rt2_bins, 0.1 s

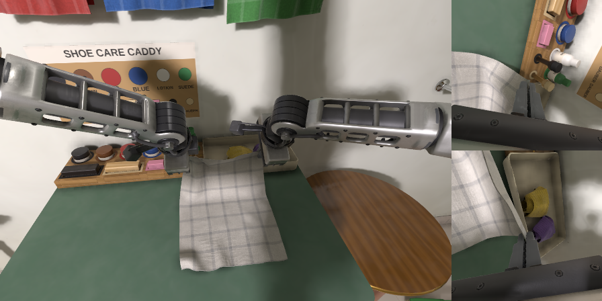R 561 -189 911, 57 -2 -82, 82 -4 57, 2. L 571 20 911, 57 -3 -82, 82 -3 57, 2. Base. Head -10 37. Camera 126 -15 1265, 79 -14 -60, -17 -98 0

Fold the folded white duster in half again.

0 128 128 128 128 128 128 248 128 128 128 128 128 128 248 128 128 128 128 128
